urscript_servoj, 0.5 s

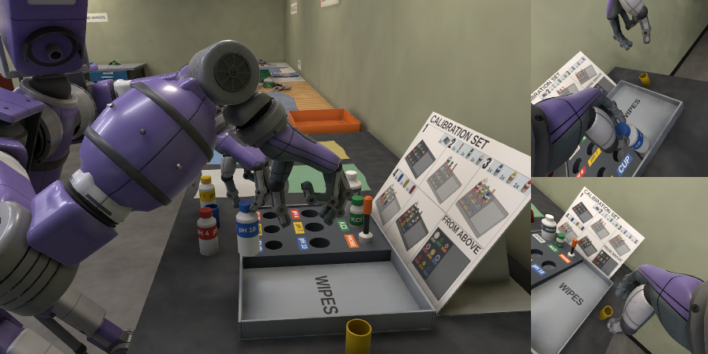R joints 96 59 -34 98 69 -91 17, 561 -323 233, 0 0 -100, 99 17 0, 44, tips 15 17 124, 24 76 125, 6 76 125, -10 40 66. L joints 126 8 -87 103 62 -82 75, 476 -135 171, 0 0 -100, -93 37 0, 20, tips 15 -28 124, 24 -63 125, 7 -62 125, -10 -42 56. Torso joints 388. Base. Camera 493 -816 480, 3 93 -36, 100 -4 -3
servoj([1.6760, 1.0283, -0.5994, 1.7163, 1.2037, -1.5864, 0.2908]) # right
rq_move(139) # right
set_thumb([0.015, 0.017, 0.124]) # right
set_index([0.024, 0.076, 0.125]) # right
set_middle([0.006, 0.076, 0.125]) # right
set_ring([-0.010, 0.040, 0.066]) # right
servoj([2.2058, 0.1370, -1.5138, 1.7989, 1.0834, -1.4366, 1.3137]) # left
rq_move(202) # left
set_thumb([0.015, -0.028, 0.124]) # left
set_index([0.024, -0.063, 0.125]) # left
set_middle([0.007, -0.062, 0.125]) # left
set_ring([-0.010, -0.042, 0.056]) # left
set_torso([0.388])
set_base([0.000, 0.000, 0.0000])

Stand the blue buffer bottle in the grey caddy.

set_index([0.024, 0.075, 0.125]) # right
set_middle([0.006, 0.077, 0.125]) # right
servoj([2.1622, 0.2218, -1.4949, 1.5361, 1.0845, -1.3270, 1.0677]) # left
rq_move(241) # left
set_thumb([0.017, -0.048, 0.118]) # left
set_index([0.022, -0.053, 0.122]) # left
set_middle([0.006, -0.053, 0.122]) # left
set_ring([-0.010, -0.042, 0.057]) # left
